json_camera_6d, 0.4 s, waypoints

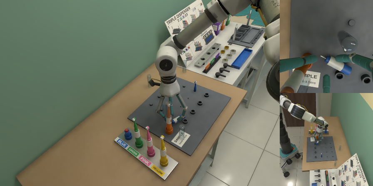R 146 108 910, 17 78 60, 87 -41 28, 42, tips 0 -27 200, 24 14 200, -24 14 200. Base. Camera 1610, -11 -73 -67
{"arm": {"position": [0.146, 0.108, 0.910], "rotation": [-0.465, -0.473, 0.748, 0.869, -0.406, 0.283], "gripper": 0.042, "thumb": [0.000, -0.027, 0.200], "index": [0.024, 0.014, 0.200], "middle": [-0.024, 0.014, 0.200]}, "base": [0.000, 0.000, 0.000]}

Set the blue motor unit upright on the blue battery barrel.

{"arm": {"position": [0.150, 0.130, 0.930], "rotation": [-0.457, -0.476, 0.751, 0.873, -0.401, 0.277], "gripper": 0.042, "thumb": [0.000, -0.027, 0.200], "index": [0.024, 0.014, 0.200], "middle": [-0.024, 0.014, 0.200]}, "base": [0.000, 0.000, 0.000]}
